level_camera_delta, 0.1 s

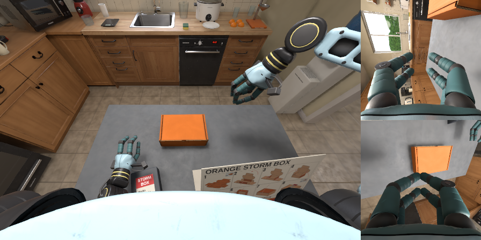R 210 336 316, -37 93 0, -93 -37 0, 0, tips 19 -8 131, 19 5 131, -19 6 131, -19 -7 131. L -214 509 209, 0 24 97, 6 97 -24, 29, tips 19 22 131, 19 -23 131, -19 -22 131, -19 22 131. Base. Head 0 57. Camera 663, 0 84 54, 100 0 0

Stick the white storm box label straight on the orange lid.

R500500500500500500500t500502499i500496498m500496498r500504498 L500500500500500500501t500500499i500500500m500500500r500500500 B479493500
